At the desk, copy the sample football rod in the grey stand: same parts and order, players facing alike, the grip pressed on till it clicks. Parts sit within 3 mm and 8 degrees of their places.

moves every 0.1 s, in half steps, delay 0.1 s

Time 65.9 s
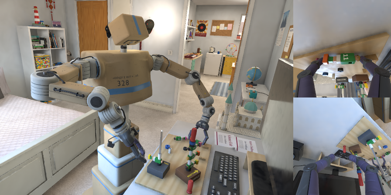C519 R506621410555583507488500599036t500474646i500526647e414550411 L601676536462582457574499433089t500553646i500448647e591573584

L496450501t500481499
L488428494
L480412485
L469406473501498502500
L459408463
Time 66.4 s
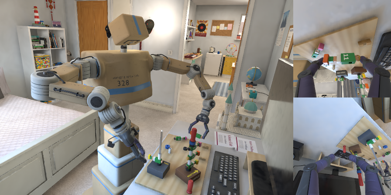C519 R507621411555583507488499599036t500474646i500526647e414550411 L598660533463582457575499434089t500554646i500448647e593562592

L453416455501496502500
L447418450
L441424446498496501500
L439430443498496501500
L435436441500496503500e507480475
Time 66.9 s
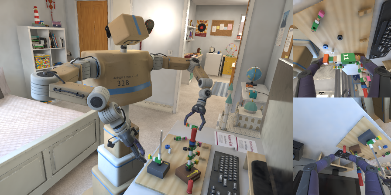C519 R507621410555583507488499599036t500474646i500526647e414550411 L585639520465582455578499437089t500554646i500448647e593552598

L434440439501494502500e509478464
L433442437500494500500e511478457
L431446439498496501500
L430448437498496501500
L431452434500494500500
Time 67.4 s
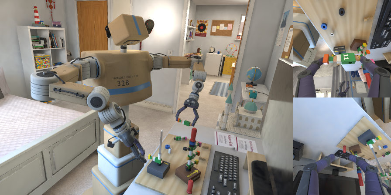C519 R506621410555583507488499599036t500474646i500526647e414550411 L567624503467582454581500441089t500554646i500448647e595546589

L429454433500494500500
L428458434498494501500
L427460432498494501500e487474411
L425462430498494501500
L427468432500494500500
